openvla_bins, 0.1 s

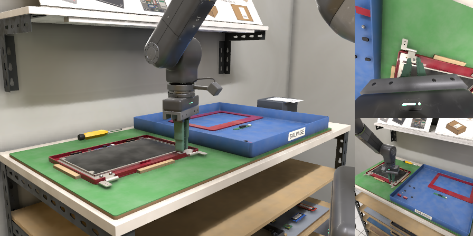R 11 67 837, 0 98 20, -43 18 -89, 13. Base. Camera 1064, 0 -98 -20

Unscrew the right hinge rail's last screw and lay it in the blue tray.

128 129 128 128 128 128 29 128 128 128
